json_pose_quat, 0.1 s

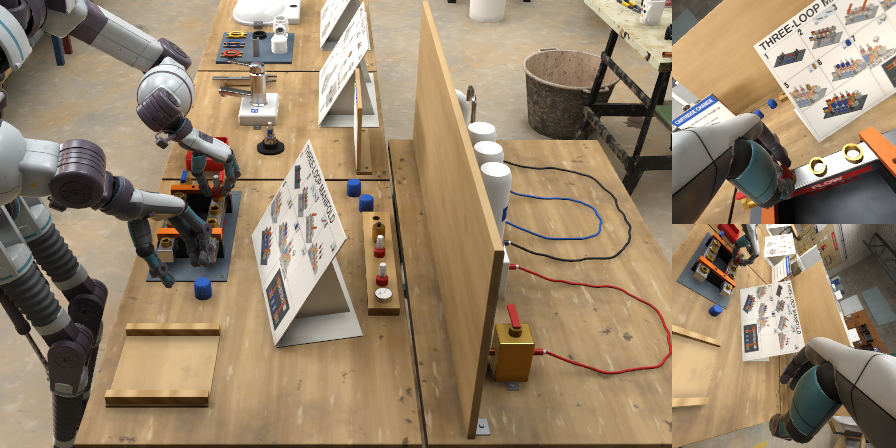R 489 -589 335, 37 -30 -88, 58 82 -4, 52, tips 21 22 153, 30 94 155, 6 94 155. L 462 45 101, 1 0 -100, -99 -16 -1, 19, tips 21 -39 153, 30 -78 156, 6 -79 154. Base. Camera 732 -1712 1185, 2 83 -56, 100 -2 1
{"right": {"position": [0.489, -0.589, 0.335], "rotation": [0.230, 0.289, 0.925, -0.092], "gripper": 0.052, "thumb": [0.021, 0.022, 0.153], "index": [0.030, 0.094, 0.155], "middle": [0.006, 0.094, 0.155]}, "left": {"position": [0.462, 0.045, 0.101], "rotation": [0.002, -0.761, 0.648, -0.004], "gripper": 0.019, "thumb": [0.021, -0.039, 0.153], "index": [0.030, -0.078, 0.156], "middle": [0.006, -0.079, 0.154]}, "base": [0.000, 0.000, 0.000]}

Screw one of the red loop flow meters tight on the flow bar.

{"right": {"position": [0.488, -0.589, 0.335], "index": [0.030, 0.094, 0.154], "middle": [0.006, 0.094, 0.154]}, "left": {"position": [0.461, 0.046, 0.101], "rotation": [0.002, -0.616, 0.788, 0.000], "gripper": 0.004, "thumb": [0.023, -0.050, 0.150], "index": [0.030, -0.068, 0.152], "middle": [0.006, -0.076, 0.153]}}
